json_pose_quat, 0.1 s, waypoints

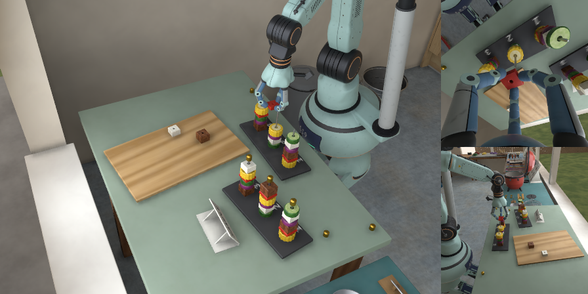R 283 108 181, 0 -1 -100, 86 51 0, 29, tips 0 -25 146, 14 8 143, -23 13 146. Base. Camera 927 1045 1054, -32 -65 -69, -90 43 2
{"arm": {"position": [0.283, 0.108, 0.181], "rotation": [0.003, 0.496, 0.868, -0.004], "gripper": 0.029, "thumb": [0.000, -0.025, 0.146], "index": [0.014, 0.008, 0.143], "middle": [-0.023, 0.013, 0.146]}, "base": [0.000, 0.000, 0.000]}

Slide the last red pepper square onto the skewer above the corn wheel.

{"arm": {"position": [0.272, 0.118, 0.183], "rotation": [-0.001, 0.500, 0.866, -0.004], "gripper": 0.014, "thumb": [0.000, -0.016, 0.143], "index": [0.011, 0.006, 0.141], "middle": [-0.013, 0.003, 0.141]}}
